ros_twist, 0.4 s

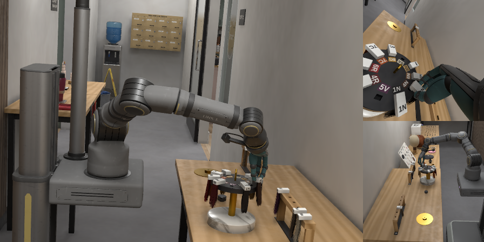R 507 -149 170, 1 4 -100, 62 78 4, 13, tips 13 25 105, 18 51 105, 4 51 106. Base. Camera 146 -1509 594, 9 98 -19, 99 -8 8

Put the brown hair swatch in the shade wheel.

twist: {linear: {x: 0.002, y: 0.005, z: -0.011}, angular: {x: 0.01, y: 0.03, z: 0.07}}
gripper: {position: 0.000}
thumb: {thumb_x: 0.000, thumb_y: 0.000, thumb_z: 0.000}
index: {index_x: 0.000, index_y: 0.000, index_z: 0.000}
middle: {middle_x: 0.000, middle_y: 0.000, middle_z: 0.000}
cmd_vel: {linear: {x: 0.000, y: 0.000}, angular: {z: 0.000}}
